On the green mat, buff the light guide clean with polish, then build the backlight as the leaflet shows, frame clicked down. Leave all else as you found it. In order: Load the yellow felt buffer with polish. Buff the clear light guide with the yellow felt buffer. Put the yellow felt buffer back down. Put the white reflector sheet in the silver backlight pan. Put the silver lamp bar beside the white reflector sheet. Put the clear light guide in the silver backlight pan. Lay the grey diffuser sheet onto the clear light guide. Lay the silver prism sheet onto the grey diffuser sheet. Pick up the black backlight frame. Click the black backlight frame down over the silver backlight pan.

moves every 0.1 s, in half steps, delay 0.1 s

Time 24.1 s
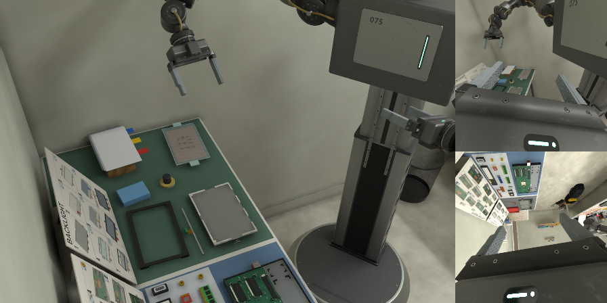C541 R481687534536564432582513556110e486618636 L603675494438509578575535556110e699704454

R393588500466510565500e486592528
R391604511477516570500e489596526
R398616521490518570500e492600519
R409626528503518570500e494598512
R424632535514516569500e495594504 Le503498500
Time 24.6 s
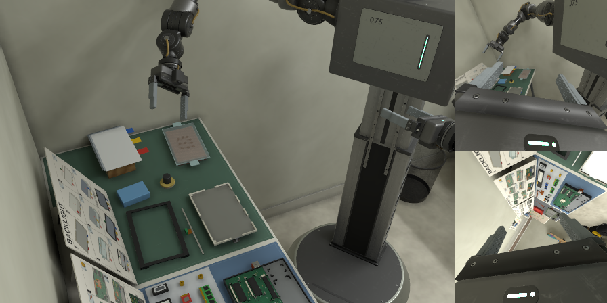C541 R455710535497553415560569541110e483642643 L603675494438509578575535556110e699703454

R440636540525514566500
R455638546534512562500
R471636549542508556500e502584486
R484634552548506551500e503580480
R495624551553502545500e504576475
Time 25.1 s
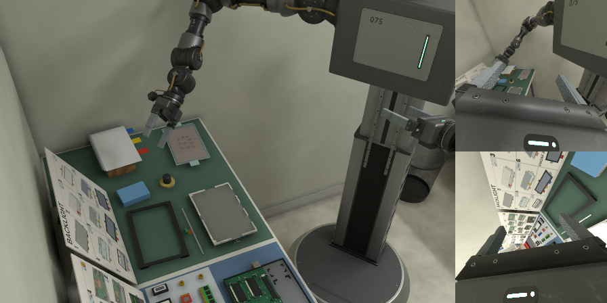C541 R440745545458558430519581556110e483666642 L603675494438509578575535556110e699703454

R505616554558498541500e505570474
R514602552559496536500e507564472
R518590551557494530500e506556471
R523578548555494527500e506550471
R521564542551492522500e507544472
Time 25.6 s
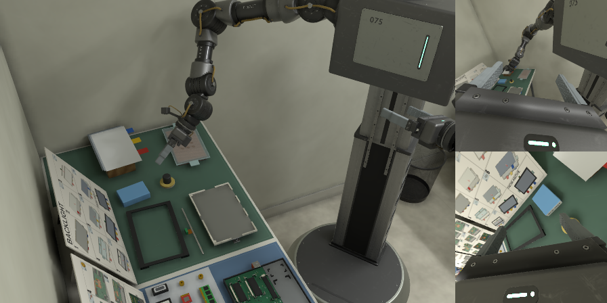C541 R441771556439567457495551586110e484683636 L603675494438509578575535556110e699703454

R522552536546492518500e506538475
R520540530540494513500e506528481
R516528525533494510500e503524480
R512518519524496509500
R508512511515496506500
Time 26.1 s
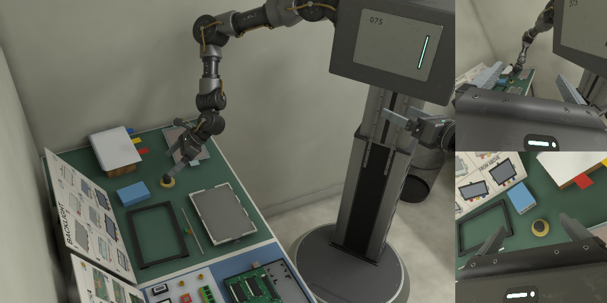C541 R447786566430569482482507598110e485692630 L603675494438509578575535556110e699703454

R504506505507498502500
hold
hold
hold
R502500499500500500496
hold
